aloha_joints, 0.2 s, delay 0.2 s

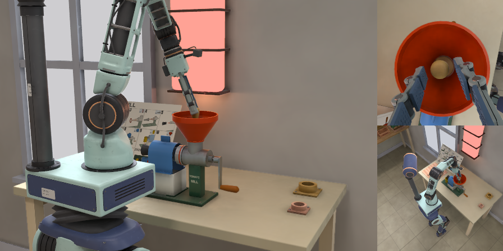R joints 60 13 79 115 -36 64 -84, 446 -7 322, 16 -30 -94, -87 -50 1, 47. Torso joints 399. Base. Camera -876 -852 573, 82 54 -20, 55 -84 -1
[1.044, 0.224, 1.381, 2.013, -0.632, 1.110, -1.470, 0.34, 0.399, 0.000, 0.000, 0.000]

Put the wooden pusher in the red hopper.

[1.254, 0.130, 1.653, 1.864, -0.492, 1.284, -1.553, 0.71, 0.399, 0.000, 0.000, 0.000]
